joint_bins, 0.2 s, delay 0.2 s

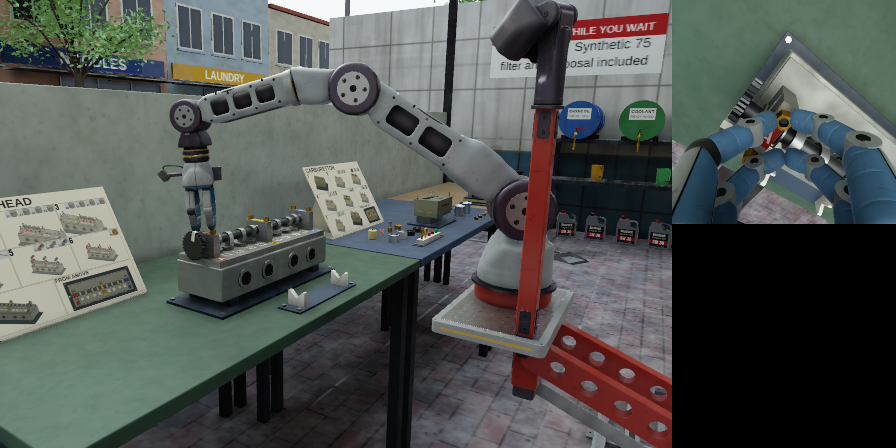R joints -24 51 54 -1 79 74, 942 280 197, -6 -4 -100, 64 -77 0, 9, tips 18 -12 146, 18 13 146, -18 7 144, -18 -6 144. Torso joints 391. Base. Camera 57 1088 441, 53 -83 -20, -84 -54 2

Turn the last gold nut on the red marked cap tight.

128 128 128 128 128 128 0 128 128 128 128 128 128 128 128 128 128 128 128 128 128 128 128
